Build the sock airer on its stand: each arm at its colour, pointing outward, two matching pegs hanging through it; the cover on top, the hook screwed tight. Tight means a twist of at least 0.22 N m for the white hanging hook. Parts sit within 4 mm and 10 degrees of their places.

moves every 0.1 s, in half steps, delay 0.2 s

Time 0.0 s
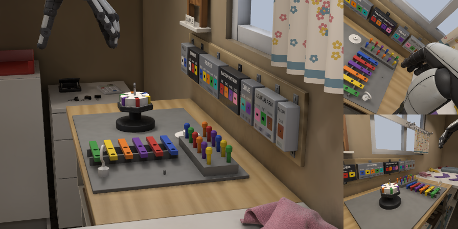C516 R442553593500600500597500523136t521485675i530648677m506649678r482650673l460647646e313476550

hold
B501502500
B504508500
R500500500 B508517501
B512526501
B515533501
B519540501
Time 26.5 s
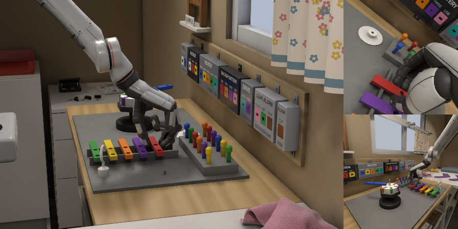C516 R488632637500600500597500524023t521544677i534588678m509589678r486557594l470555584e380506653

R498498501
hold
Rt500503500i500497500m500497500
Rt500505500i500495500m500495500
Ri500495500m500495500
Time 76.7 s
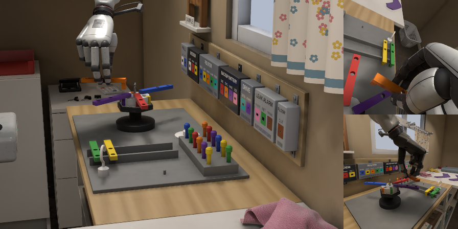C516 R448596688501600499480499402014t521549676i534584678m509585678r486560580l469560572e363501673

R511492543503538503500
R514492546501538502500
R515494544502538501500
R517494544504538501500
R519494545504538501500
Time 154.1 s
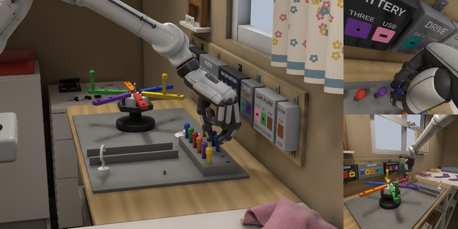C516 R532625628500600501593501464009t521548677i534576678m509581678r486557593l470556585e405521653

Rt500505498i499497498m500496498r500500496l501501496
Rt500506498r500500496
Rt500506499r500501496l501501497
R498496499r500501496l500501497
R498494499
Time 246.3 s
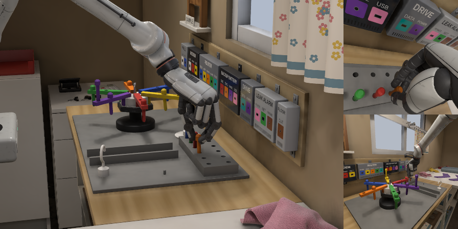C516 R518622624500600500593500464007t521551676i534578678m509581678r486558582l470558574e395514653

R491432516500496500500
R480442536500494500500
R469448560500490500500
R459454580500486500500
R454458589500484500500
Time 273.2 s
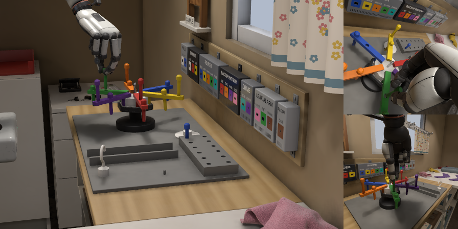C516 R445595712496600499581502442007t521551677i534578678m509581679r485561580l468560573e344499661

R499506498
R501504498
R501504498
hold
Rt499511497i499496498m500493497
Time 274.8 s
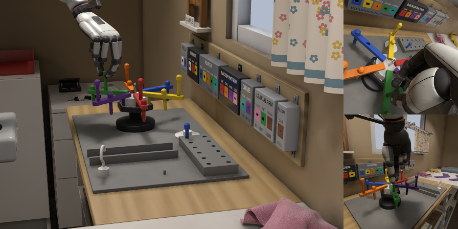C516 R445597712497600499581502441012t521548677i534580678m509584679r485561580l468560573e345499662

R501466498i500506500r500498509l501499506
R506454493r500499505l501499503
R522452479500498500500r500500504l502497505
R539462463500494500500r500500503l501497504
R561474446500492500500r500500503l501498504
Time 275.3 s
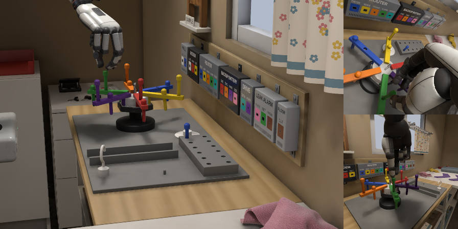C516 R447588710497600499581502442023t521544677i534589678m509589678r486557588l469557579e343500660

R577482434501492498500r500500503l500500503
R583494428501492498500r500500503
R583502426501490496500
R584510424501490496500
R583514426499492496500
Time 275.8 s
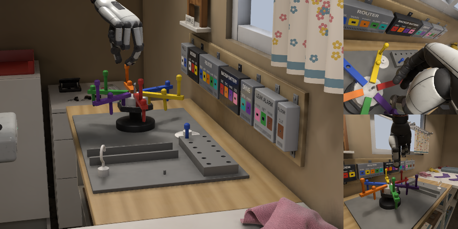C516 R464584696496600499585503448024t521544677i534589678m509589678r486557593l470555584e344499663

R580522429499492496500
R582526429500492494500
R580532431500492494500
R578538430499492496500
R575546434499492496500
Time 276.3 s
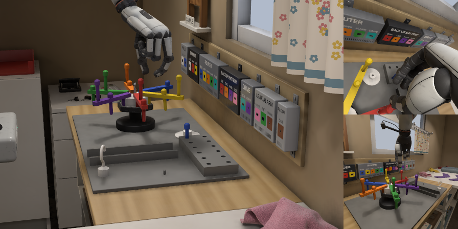C516 R487589676497600500590503456024t521544677i534589678m509589678r486557593l470555584e357500667

R572554435500492494500
R564566443502492494500
R555576451501494496500
R536576467499496496500
R520570481
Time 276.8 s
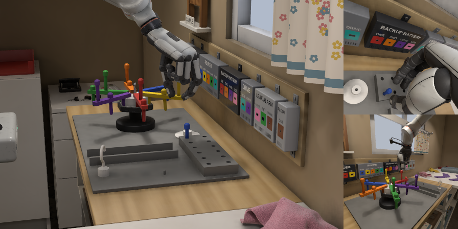C516 R506604660498600501593502464024t521544677i534589678m509589678r486557593l470555584e376504665

R506542493
hold
R498498501
hold
hold
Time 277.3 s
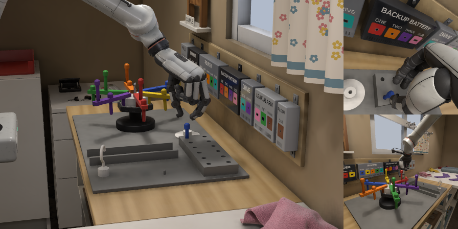C516 R511616656500600500594500465024t521544677i534589678m509589678r486557593l470555584e385507664

hold
hold
R498498501
hold
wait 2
R494514500
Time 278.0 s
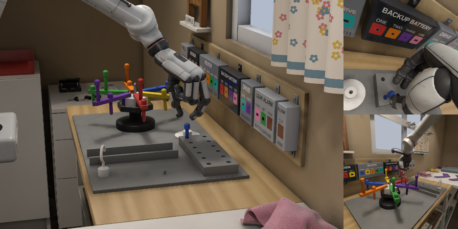C516 R511616656500600500594500465024t521544677i534589678m509589678r486557593l470555584e385507664

R493528502
R495534503
R498530501
R496526499
R498516499
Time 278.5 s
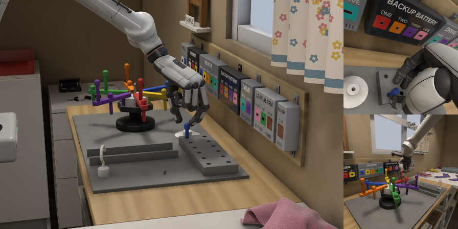C516 R510622657500600500594500465024t521544677i534589678m509589678r486557593l470555584e386508664

R498504499
hold
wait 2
Rt500503500i500497500m500497500
Rt500505500i500495500m500495500
Rt500505500i500495500m500495500
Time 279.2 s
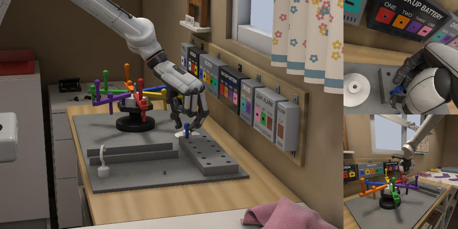C516 R510625657500600500594500465024t521544677i534589678m509589678r486557593l470555584e388509664

Rt500505500i500495500m500495500
Rt500505500i500495500m500495500
Rt500505500i500495500m500495500
Rt499500500i500495500m499500500
Rt500503499i500499500m499498499
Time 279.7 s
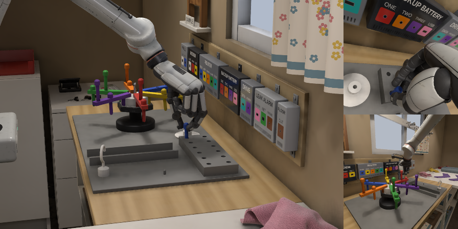C516 R510625657500600500594500465010t522550677i534581678m509582678r486557593l470555584e388509664

Rt500507498i499498499m500496498r500500499l501500499
Rt501511497i499497499m500494498r500500496l501501496
Rt501509497m500495498
Ri499497499r500500496l501501496
R498500499t500507498r500500496l501501497
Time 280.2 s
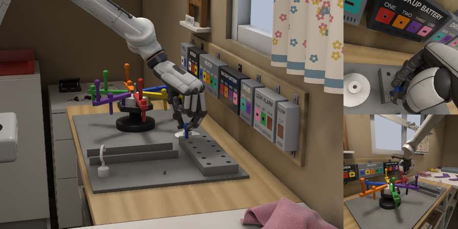C516 R510625657500600500594500465008t522552677i534580678m509582678r486557591l470556582e388509664

Rr500501496l501501497
R498498499r500501496l500501497
R498496499r500501496l500500497
R498490499r499501496l500501497
R498466499
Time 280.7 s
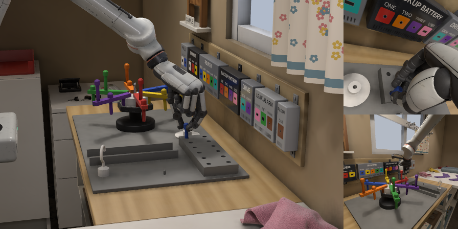C516 R510625657500600500594500465008t522551677i533580678m509581678r486558585l470558577e388509664

R498440501r499502498l500501498
R493422510
R489420524
R483420547r500502498l500501499
R475426568t500509497i499496498m500495498
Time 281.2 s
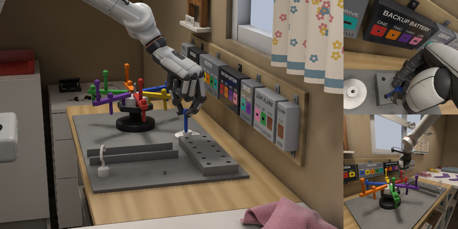C516 R509612658500600500593500464008t522551677i533580678m509581678r486559581l469559574e383506664

R471432581t500510497i499495498
R467440588m500494498
R466448592
R466452592
R465456594t499510497l500500499
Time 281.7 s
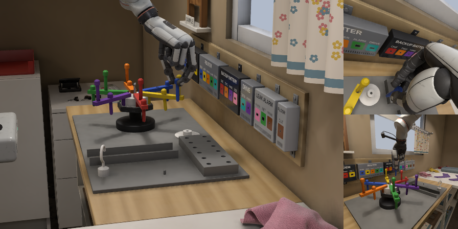C516 R502594678501600500593499464007t522552677i533580678m509581678r486561580l469560573e372503668

R464462598
R464468600
R464474600
R464482598
R466494592
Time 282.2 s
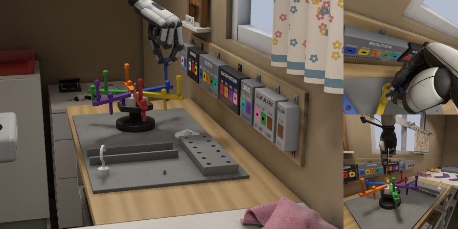C516 R493584704501600500593499464007t522552676i533579678m509581679r486561579l468560572e366501672

R474508570
R484518541
R493516517
R496508505
hold
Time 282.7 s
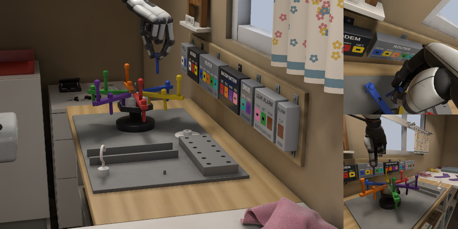C516 R487585722500600500593500464007t522552676i533579678m509581679r486561579l468560572e367502676

hold
hold
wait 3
R499498496
hold
hold
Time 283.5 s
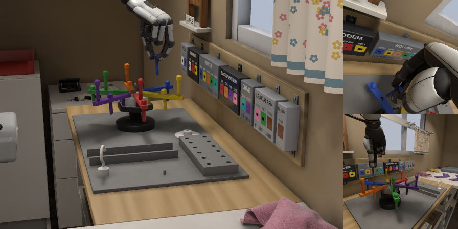C516 R487585723500600500594500465007t522552676i533579678m509581679r486561579l468560572e367502676

hold
R501518502494500500500
R504538507487500503500
R502542507
R499532502
R497520497
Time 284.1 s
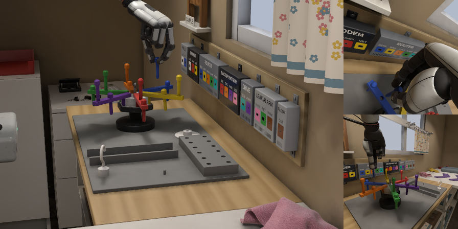C516 R487589723499600495594499465007t522552676i533579678m509581679r486561579l468560572e370503678

R497514497
R499510498
R499508498
R499506498m499493497l501500500
R499504498
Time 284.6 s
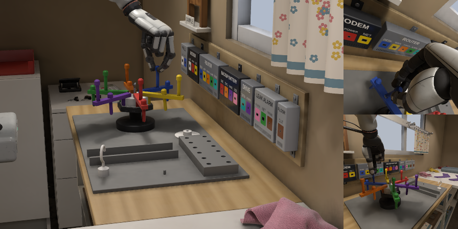C516 R487596724499600494594499465007t522552676i533579678m509581679r486561579l468560572e371504680

hold
R499502498
hold
hold
hold
Rt499505499i500498500m500497499
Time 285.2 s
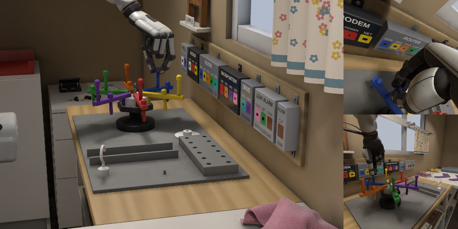C516 R487597724499600494594499465007t522552676i533579678m509581678r486561579l469560572e372504680

R497500497t499500500i500499500m500499500
R497498497t500499500i500501500m500501500
Rt500499500i500502500m500502500
R499498498t500498500i500503500m500503500
R499494498t500497500i500503500m500503500
R499488498t500493500i500508500m500507500r500497504l501498504
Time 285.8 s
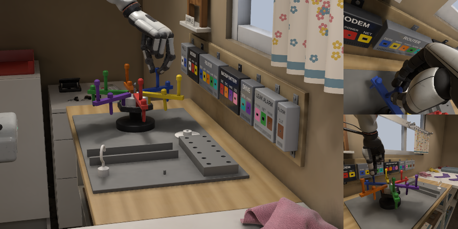C516 R487597723499600494594499465011t521550677i534581678m509583679r486561579l469560572e372504680

R498482499t500495500r500495505l500498504
R499474498m500504500r500498509l501497508
R495466495500498500500m500500499r500499505l500499505
R486468482504492499500r500500504l501500505
R478474469507486498500r500500503l501500502
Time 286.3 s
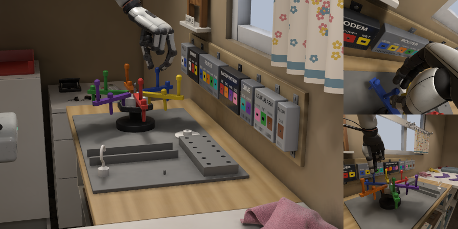C516 R487592723499600494594499465024t521544677i534589678m509590679r486557587l469557578e371503679

R471480463509484498500r500500503l501500502
R474482466507486498500r500500503l500500502
R483488479504490499500r500500503l500500502
R494494492r500500503
Rl501499501
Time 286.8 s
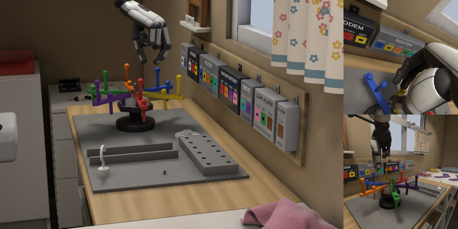C516 R482587716501600500597499476024t521543677i534589678m509589678r486557591l469557583e360500671

Rl501499501
Ri500501500
Rt500489502i501516501m501507501r500500501
Rt499459502i501549496m501528501r499504521l500498509
Rt499428490i500573483m499567489r495536555l498509541
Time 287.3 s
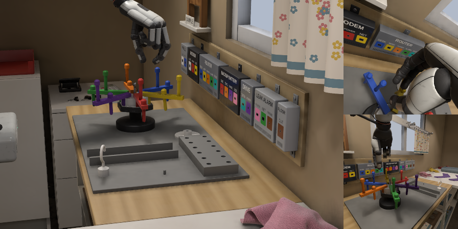C516 R481587716500600500597500477025t521543677i534590678m509589678r486557594l470556584e359500670

Rt498424477i498571473m497580475r493591560l491558563
Rt498445474i495544477m496564472r493615530l483612533
Rt500471479i496520486r500585499l488609494
Rt502489489i497510492m499513491r504538488l494568468
Rt502496494m500504496r504518490l501521481
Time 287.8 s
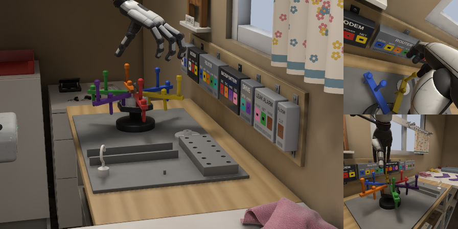C516 R481587716500600500597500477136t519454657i531677654m506678654r478657657l457637647e359500670

Rm500502498l500508490
R497502497r500508495
R488514484501494502500
R477528471501486502500
R473536463501484502500
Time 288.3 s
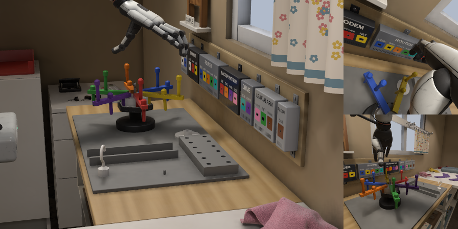C516 R481587716500600500597500478136t521448649i530684648m506685648r483686643l455679616e359500670

R474534466501484502500
R486520477
R494504492
hold
R498500499500500500500
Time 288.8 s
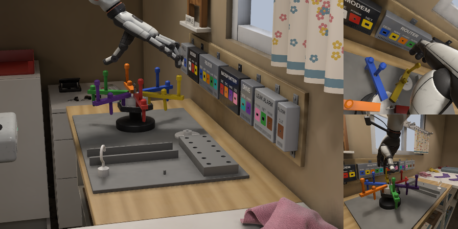C516 R476595709498600501599502490136t521448649i529684648m506685648r482686643l455680615e353499667

hold
hold
R499510498499502498500
R499522496499502496500
R499524498
R499516498
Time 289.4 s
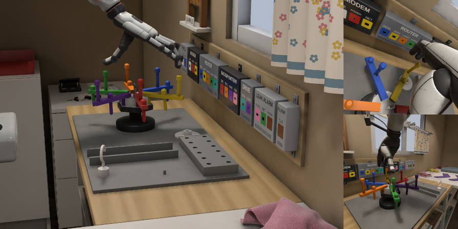C516 R476596709499600500599501489136t521448649i529684648m506685648r482686643l455680615e353499667

R499508498
R499504498
R501504498
R503502497t501500500
R503504497500500500500
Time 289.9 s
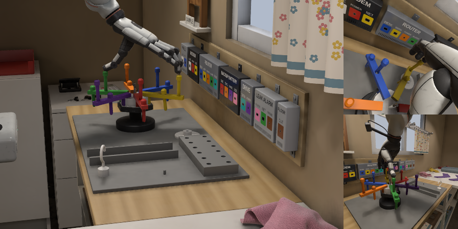C516 R476600708499600501599501489136t520447649i530684648m506685648r482686643l455680615e354500667

R501508498
R498510499499500498500t501500500
R496512499498500493500
R494518498496500486500
R492524498497500482500
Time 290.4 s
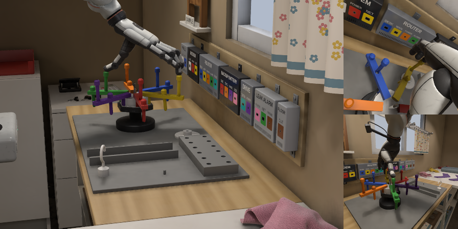C516 R476601708498600501599502489136t521447649i529684648m506685648r482686643l455680615e355500668

R492526498495500480500
R492526498495500480500
R494526498495500480500r500499501
R496526499495498482500
R496524499497498487500r500498502
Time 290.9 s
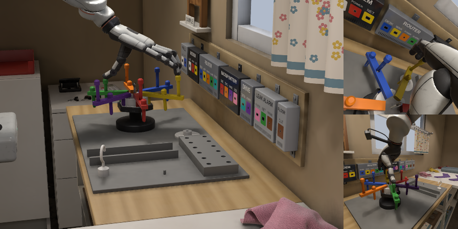C516 R475604708509600497599491489136t522447649i530684648m506685648r482687642l455680615e353499667

R499524498500500494500
R499524496501502502500
R502526494504500509500r500496503
R502530494504500514500r500494505
R502534494504500516500r500491507
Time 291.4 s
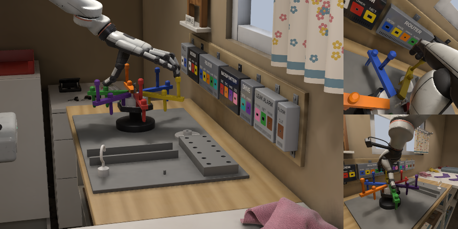C516 R475608709514599496598486489136t521447649i529684648m506685648r482690640l455680615e353499667

R499536496506500516500r499490508
R497536495507502519500r499488509
R497536497508502517500r499487510
R497536497507500512500r500487510
R495530496504500507500t500501501r500487510
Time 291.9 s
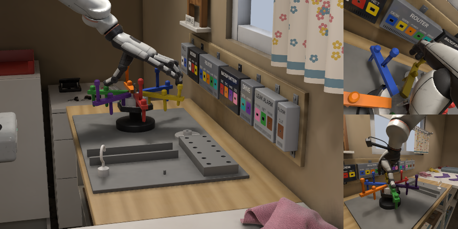C516 R476611708502600499599498489136t522447649i529684648m506685648r482691638l455680615e358500669

Rr500487509
Rt499501501r501487509
hold
hold
hold
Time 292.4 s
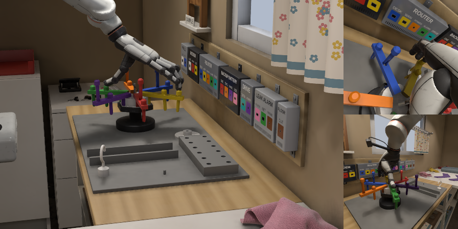C516 R476613708497600500599503489136t522447649i529684648m506685648r481687642l455680615e360500670

hold
R494480498t499501501
R495438496
R496424499r501496503
R498436499r500507495
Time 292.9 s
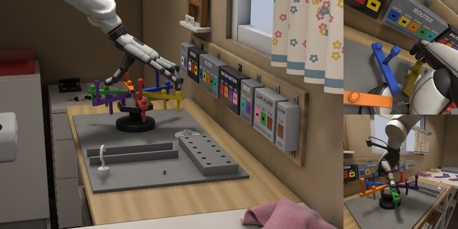C516 R476612708496600500599504489136t521447649i529684648m506685648r482681647l455680615e359500669

R498456499499496502500t500500499r500510494
R497468497500490500500r499508494
R491478495502482501500
R487486494500474500500r500501499
R485492496500468500500t501499499
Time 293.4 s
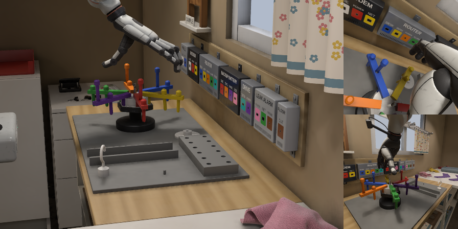C516 R475597708496600501600504493136t521448649i530684648m506685648r482685644l455680615e353499667

R481496495502466501500
R481496493502466499500
R483496493502466499500
R483500493500466500500
R483500493500466500500
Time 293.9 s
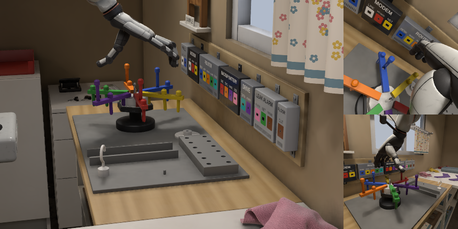C516 R471595707497600500597503522136t521448649i529684648m506685648r482686643l455680615e348499664

R483500493502466501500
R483500493502468501500
R483500493502466501500
R483500495502466501500
R483500493500466500500
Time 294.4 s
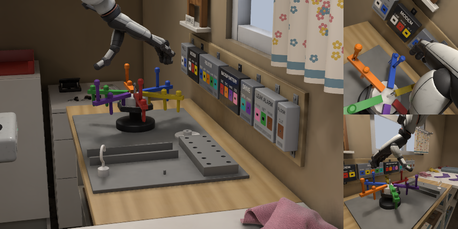C516 R467595706498600499585502552136t521448649i529684648m506685648r482686643l455680615e346499664

R483500493499468502500
R485498496499472502500
R489500495499476502500
R493500496501486502500
hold
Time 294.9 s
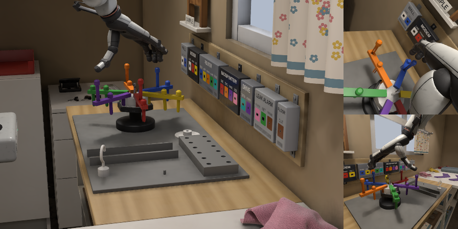C516 R462594705499600498563502578136t521448649i529684648m506685648r482686643l455680615e348499665

hold
hold
R494516498
R491532495501500498500
R493530496
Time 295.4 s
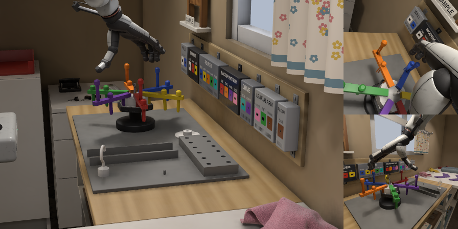C516 R462595704498600499560502580136t521448649i529684648m506685648r482686643l455680615e349499665

R499520498
R500514500497500503500
R498516499494500507500
R498520499491500510500
R498524499488500513500
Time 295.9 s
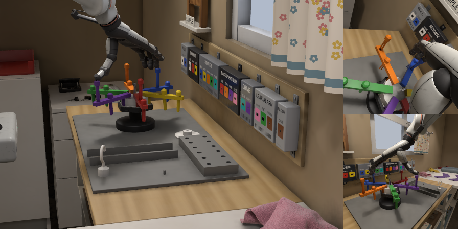C516 R461600704498600498560502580136t521447649i529684648m506685648r482688641l455680615e350499665

R498528499487498515500r500493506
R498530499487498517500r500490508
R497532497484500519500r500488509
R496534499484500519500t501500500r500487510
R494542498r500486511
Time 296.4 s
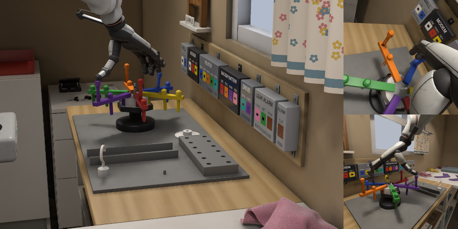C516 R461603704492599491559512580136t521447649i529684648m506685648r482693637l455680615e355500666

R494540498r500486511
R493536496498500508500r500487510
R491534495506500502500r500488509
R491534495509500496500
R490536493510500494500
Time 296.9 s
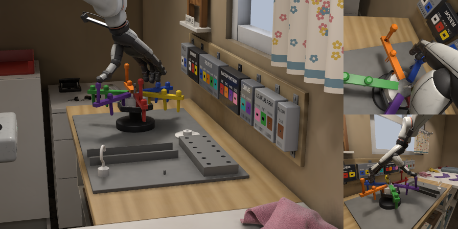C516 R461608704488598487559518579136t522447649i529684648m506685648r482686642l455680615e359500667

R491538495510500494500
R493538496510500494500r501491506
R493536496507500498500
R493532496504500501500r501492505
hold
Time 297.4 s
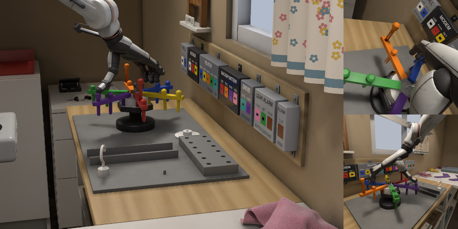C516 R461612704499600497560504580136t521447649i529684648m506685648r482684644l455680615e356500666

R494526498r501492505
hold
hold
R494480498
R494438498r500492506
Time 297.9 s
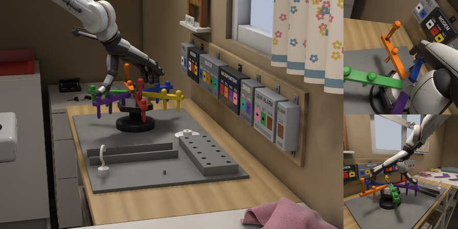C516 R461613704501600498560502580136t521447649i529684648m506685648r482686643l455680615e355500665

R498424499r500499502
R500438500r499506496
R500458500501496502500r500507495
R500472500501488502500r500506495
R502482501500480500500
